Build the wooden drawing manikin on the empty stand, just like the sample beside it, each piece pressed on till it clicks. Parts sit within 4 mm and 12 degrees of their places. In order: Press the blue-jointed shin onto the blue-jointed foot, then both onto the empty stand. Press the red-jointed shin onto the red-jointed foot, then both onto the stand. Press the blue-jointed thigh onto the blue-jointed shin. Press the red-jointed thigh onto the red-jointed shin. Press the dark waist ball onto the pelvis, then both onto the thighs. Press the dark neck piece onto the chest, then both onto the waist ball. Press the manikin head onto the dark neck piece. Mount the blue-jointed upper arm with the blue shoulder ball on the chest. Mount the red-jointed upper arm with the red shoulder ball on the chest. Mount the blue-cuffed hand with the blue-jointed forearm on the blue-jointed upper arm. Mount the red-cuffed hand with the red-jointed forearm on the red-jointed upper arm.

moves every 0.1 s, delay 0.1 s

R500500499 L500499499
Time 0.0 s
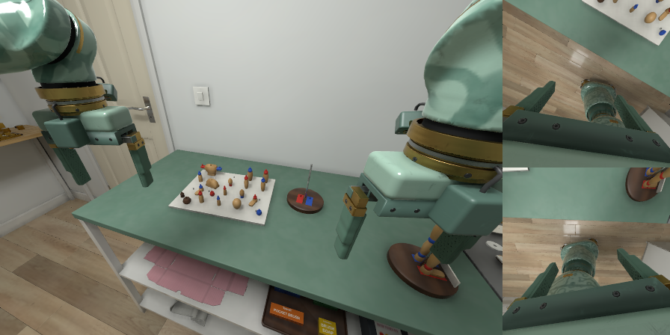C530 R542551284499600500600501493110e611514267 L438546317500600501600500493110e385508271 E503530

B501501498
B503502494
R500499500 L500500500 B506504487
B509506480
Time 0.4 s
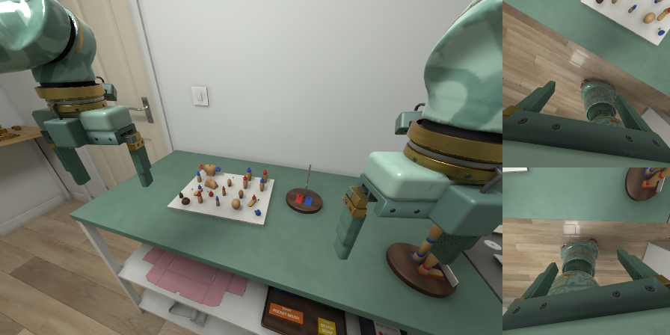C530 R542551284499600500600501493110e611514267 L438546317500600501600500493110e385508271 E503530

B511508473
B514509467
B517511462
B519512457
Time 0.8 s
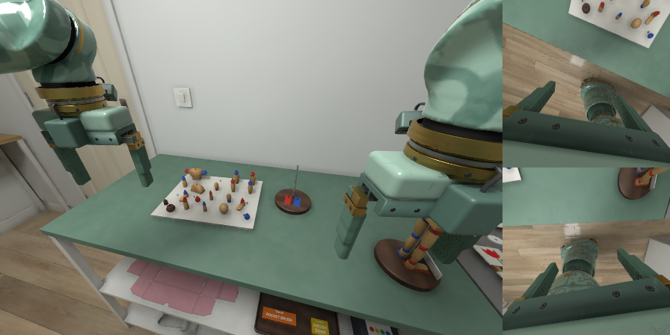C530 R542551284499600500600501493110e610514268 L438546317500600501600500493110e384508269 E503530

B521514452
B522515449
B524515447
B525516444
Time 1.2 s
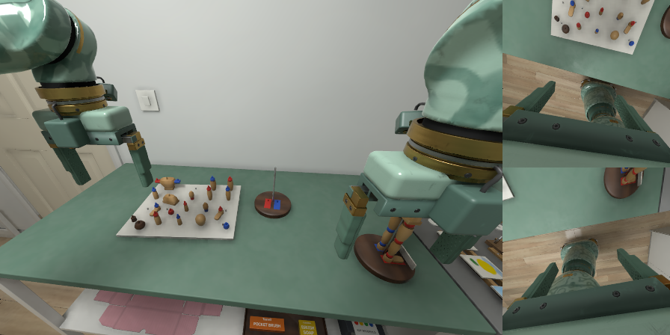C530 R542551284499600500600501493110e610514268 L438546317500600501600500493110e384508268 E503530

B525516442
B525516442
B526516443
B525516444
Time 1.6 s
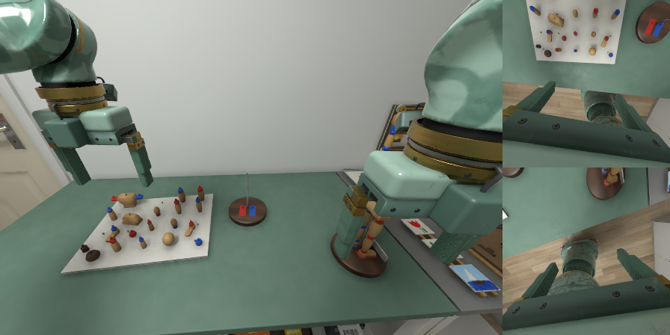C530 R542551284499600500600501493110e610514268 L438546317500600501600500493110e384508268 E503530

B524515446
B522515449
B521514452
B519512458
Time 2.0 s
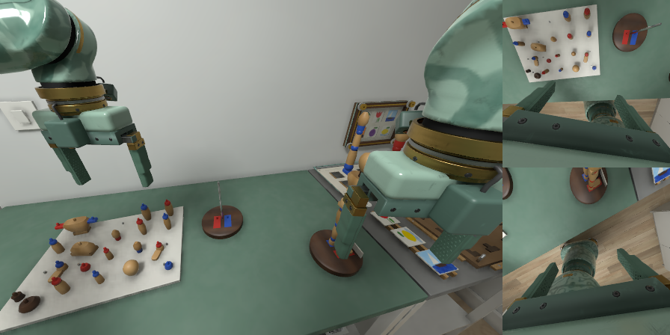C530 R542551284499600500600501493110e610514268 L438546317500600501600501493110e384508268 E503530

B517511462
B514510467
B511508473
B509506480
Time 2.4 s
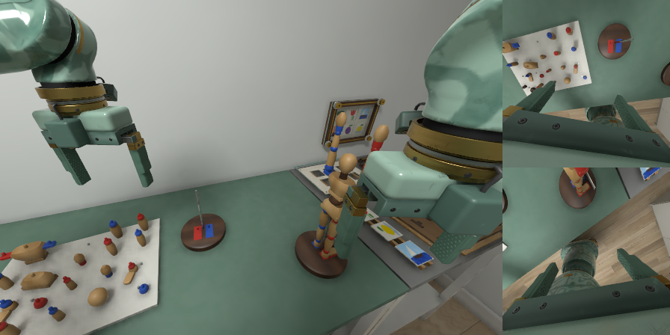C530 R542551284499600500600501493110e611514267 L438546317500600501600500493110e385508271 E503530

B506504486
hold
hold
hold
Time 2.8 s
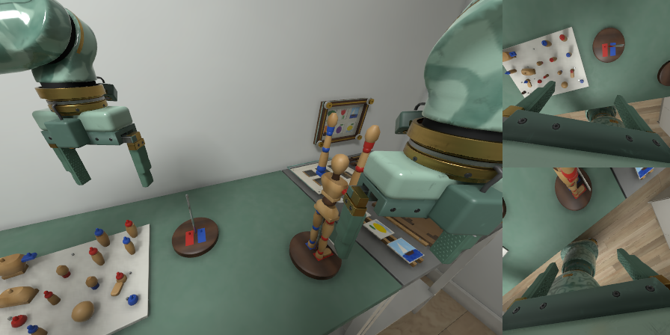C530 R542551284499600500600501493110e611514267 L438546317500600501600500493110e385508271 E503530

hold
hold
E504501
E523505
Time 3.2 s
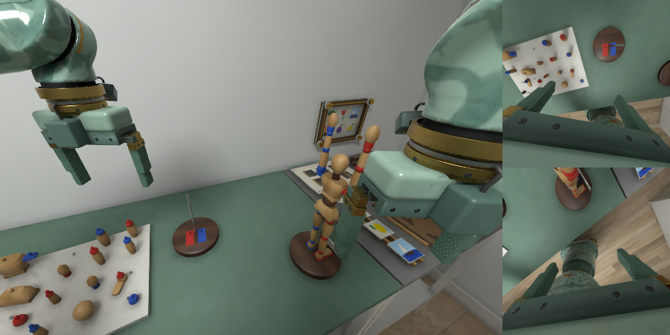C530 R542551284499600500600501493110e611514267 L438546317500600501600500493110e385508271 E503530

E554512
E590520
E617526
E628529
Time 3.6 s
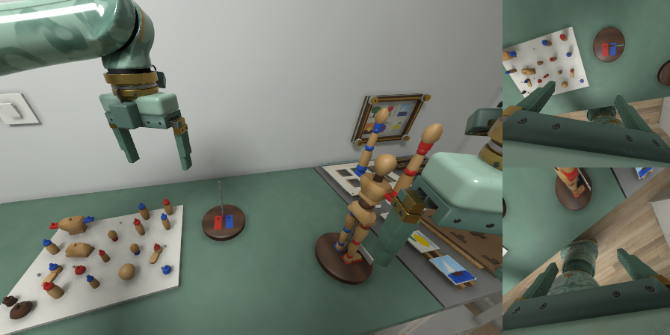C533 R551550276499600500597501477110e616513247 L454545326500600501597500476110e394507290 E513532

E622527
E598522
E562514
hold
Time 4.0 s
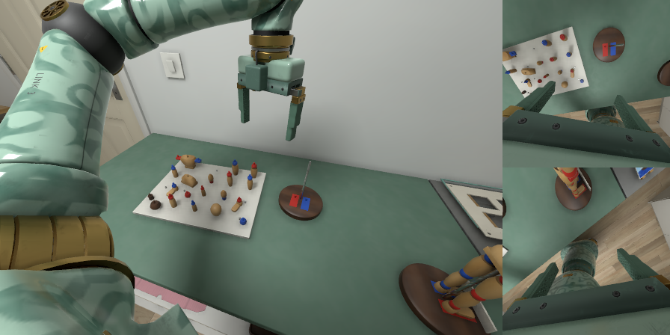C540 R569547242500600501571501430110e609511184 L512543336500600501571500429110e442505336 E544539

hold
hold
hold
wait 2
L498508504500504500500
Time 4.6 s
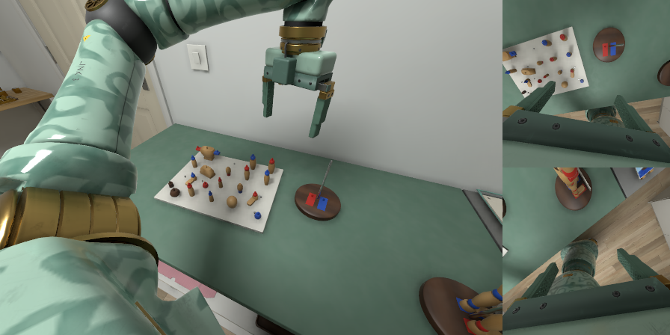C540 R570547238500600501566501425110e606510177 L519542335500600501566500425110e449504340 E548540

L496520511500508500460
L493535519500513500460
L491545525500518500460
L489552529499521500460
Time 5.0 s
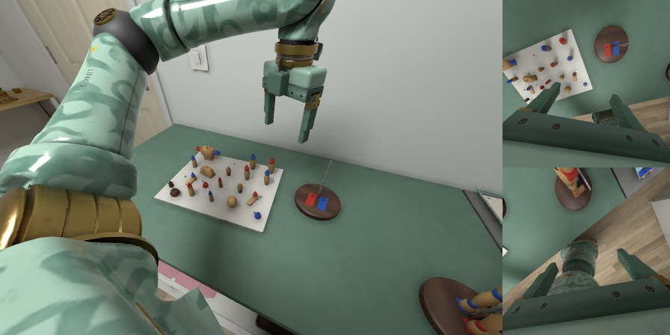C540 R570547238500600501566501425110e606510177 L518550339500600501557501418077e448510343 E548540

L489554530499522500460
L490552528500521500471
L491547524501519499500
L493539518501515499500
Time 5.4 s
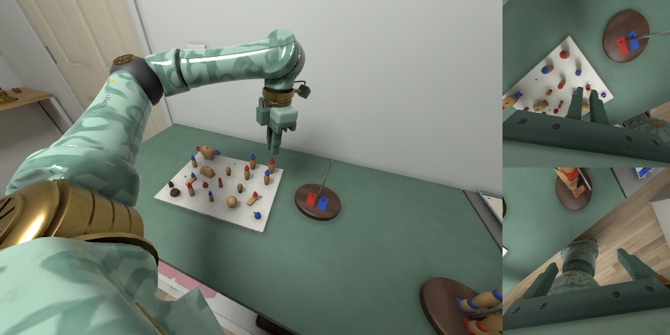C540 R570547237500600501566501425110e606510177 L514572351500600499530500405010e443526347 E548540

L495528512500510500500
L499516505
L501509501
hold
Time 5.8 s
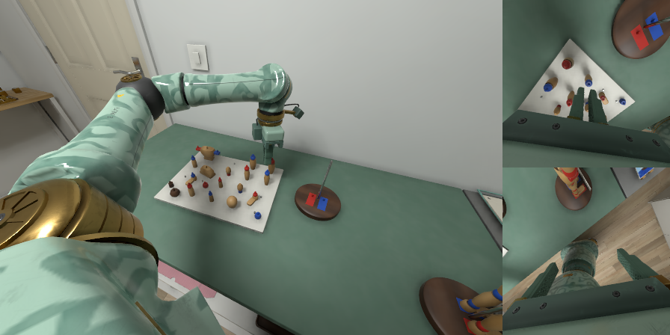C540 R570547237500600501566501425110e606510177 L512584357500600499515499401010e442533348 E548540

L500501500
L500500500
hold
L500500499
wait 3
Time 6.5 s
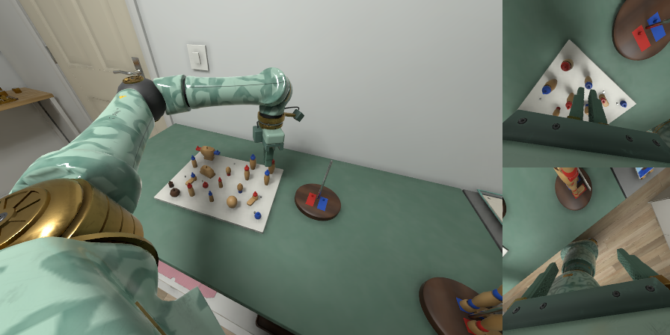C540 R570547238500600501566501425110e606510177 L513586357500600500515500401010e442534348 E548540

hold
L499498499
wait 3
L502503498
L505506496
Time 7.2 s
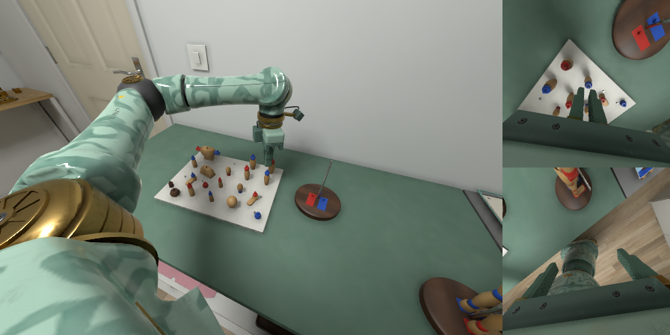C540 R570547238500600501566501425110e606510177 L513586357500600500515500401010e442534348 E548540

L505507496
L502506498
L500509499
L500512500
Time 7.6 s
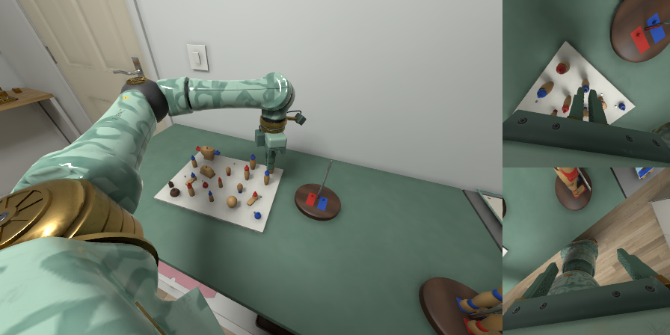C540 R570547238500600501566501425110e606510177 L514588356500600500515500401010e443535348 E548540

L500514500
L499513500
L499508499
L499506499
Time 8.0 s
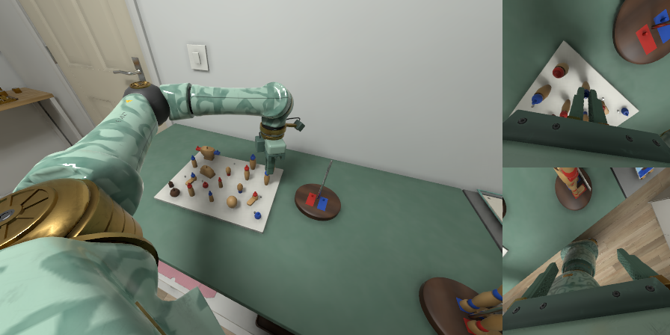C540 R570547238500600501566501425110e606510177 L515593356500600500515500401010e443537348 E548540

hold
hold
L499504499
L499502499500501500490
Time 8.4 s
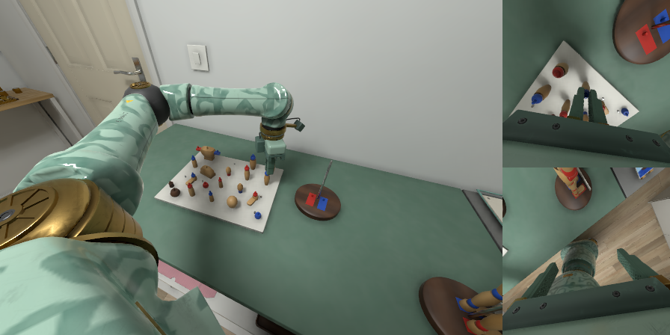C540 R570547238500600501566501425110e606510177 L515593356500600500515500401010e443537348 E548540

hold
L499502500
hold
L499501500
L499494499
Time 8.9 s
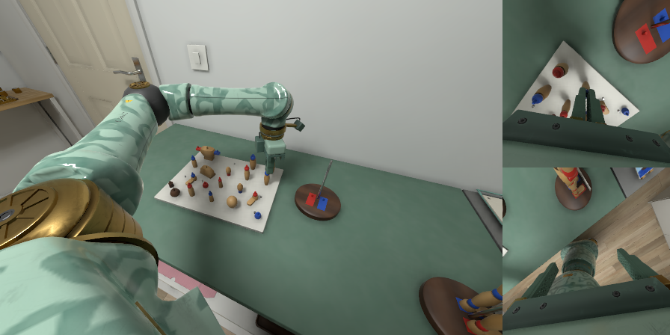C540 R570547238500600501566501425110e606510177 L515593356500600500515500401005e443537348 E548540

L499483499
L500467500500504500500
L498455500500508500500
L487456501500511500500
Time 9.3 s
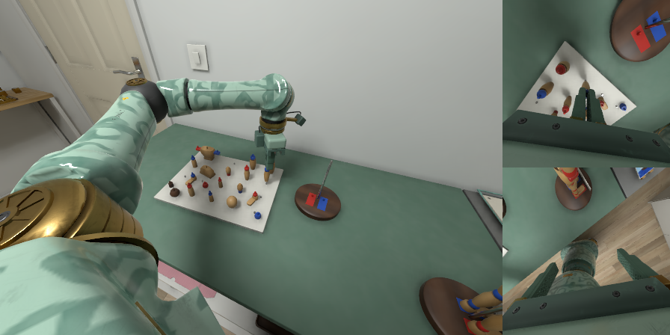C540 R569547237500600501566501425110e606510177 L514586356500600500513500401005e443534348 E548540

L472464502500513500500
L454481503499514500500
L441494504499514500500
L434501505500513501500
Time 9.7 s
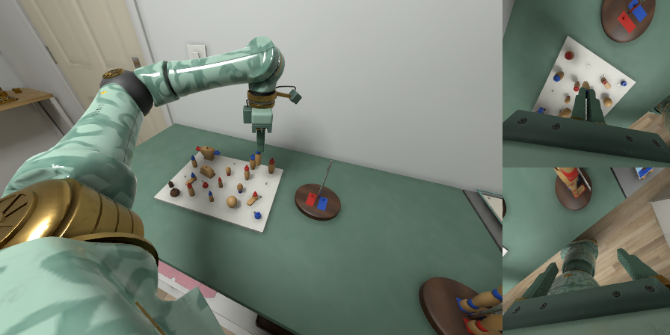C540 R570547238500600501566501425110e606510177 L507572357501600500497500400005e434531346 E548540

L433502505500513501500
L433502505500514501500
L433502505499514501500
L434503505500513501500
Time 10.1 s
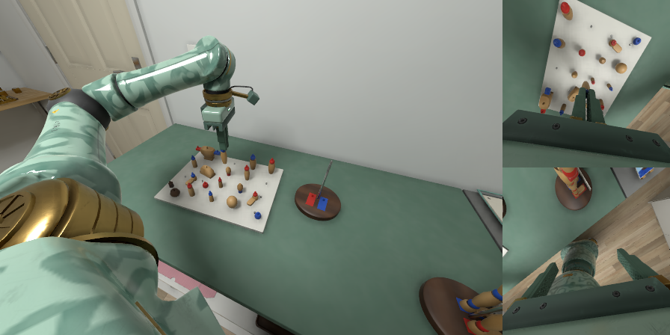C540 R570547238500600501566501425110e606510177 L477572359501600500476501403005e412537336 E548540

L438505504500512500500
L453510503500511501500
L469516502500508501500
L485517501500505501500
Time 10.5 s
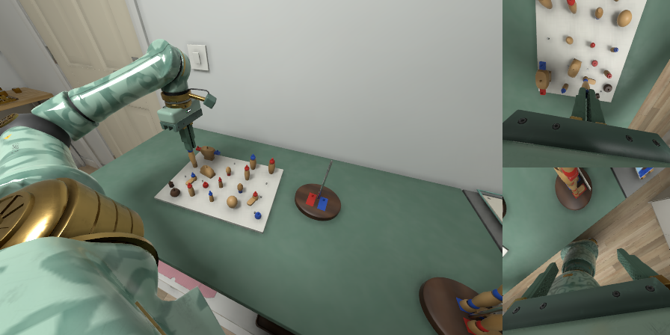C540 R570547238500600501566501425110e606510177 L454575362501600500459500409005e397544324 E548540

L495513500
L500508499
L501506499
hold
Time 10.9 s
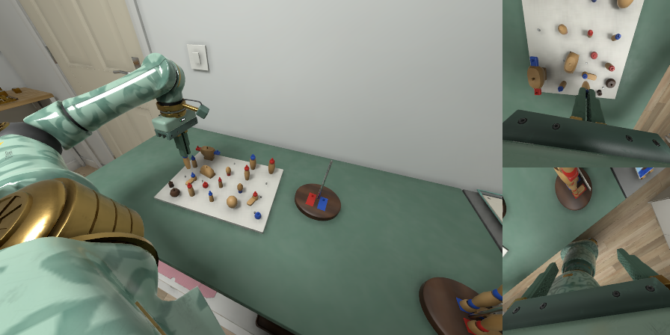C540 R570547238500600501566501425110e606510177 L450580362500600500455500411005e395546321 E548540

L500502499
hold
hold
hold
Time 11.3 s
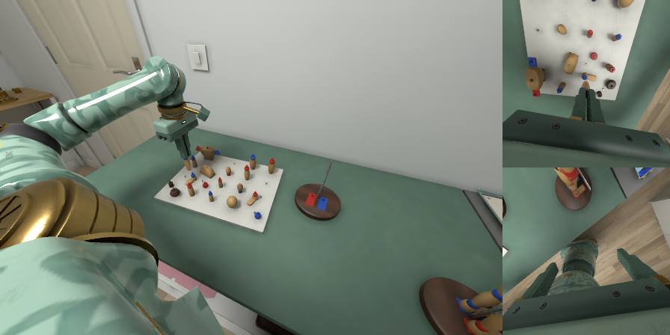C540 R570547238500600501566501425110e606510177 L450582362500600500455500411005e395546321 E548540

L502503500
L503507501
L504509501
L503508500
L501510499e500505498
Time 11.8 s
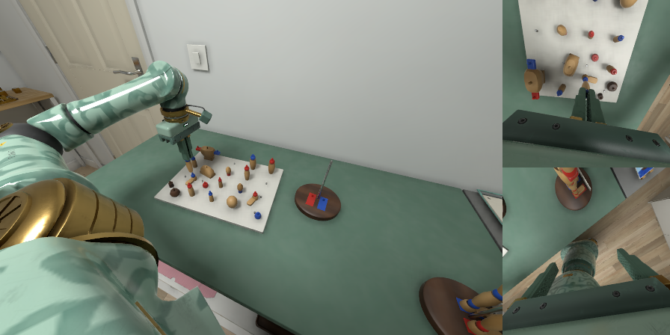C540 R570547238500600501566501425110e606510177 L451584362500600500455500411005e395546321 E548540

L499511499e499506497
L499512499e500506498
L499513499
L499513500
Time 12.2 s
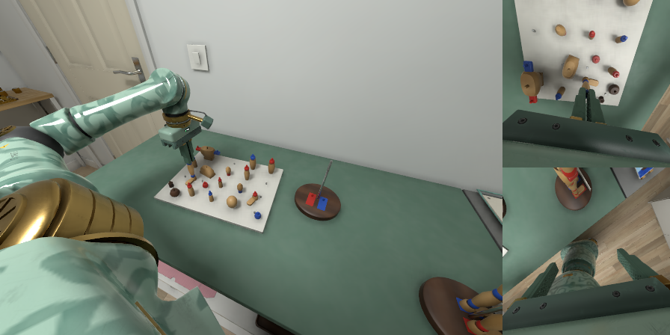C540 R570547238500600501566501425110e606510177 L452587362500600500455500411005e395548321 E548540

L499510500
L498498500
L499483500
L501465499
